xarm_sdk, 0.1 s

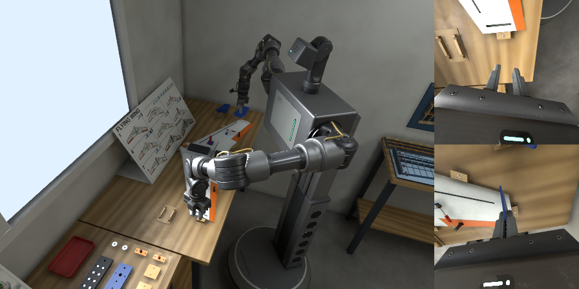R 39 -706 98, 0 0 -100, -54 -84 0, 3. L 516 102 122, 0 0 -100, -63 78 0, 26. Base. Camera 672 842 1116, -23 -75 -62, -96 26 4
right.set_servo_cartesian([38.6, -706.1, 97.9, 179.9, -0.3, -32.8])
right.set_gripper_position(24)
left.set_servo_cartesian([516.5, 102.4, 122.0, -179.9, 0.0, -140.9])
left.set_gripper_position(202)
base.move(0.0, 0.0, 0.0)

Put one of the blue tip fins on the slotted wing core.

right.set_servo_cartesian([13.2, -686.0, 85.9, 180.1, -0.2, -32.8])
right.set_gripper_position(0)
left.set_servo_cartesian([516.4, 102.6, 122.1, -179.9, 0.1, -140.9])
base.move(-0.1, 0.0, 0.0)
